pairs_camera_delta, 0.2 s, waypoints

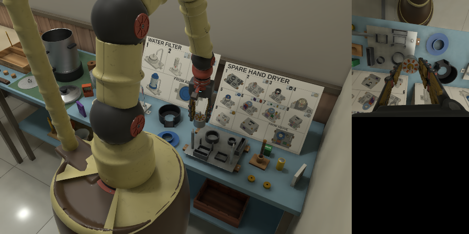R 101 -4 1229, 2 74 67, -94 -22 26, 50. Base. Camera 969, -2 -74 -67

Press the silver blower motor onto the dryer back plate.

position x=+41 y=+5 z=-6 rotation rx=-0.1 ry=+5.8 rz=+4.4 grip=-10
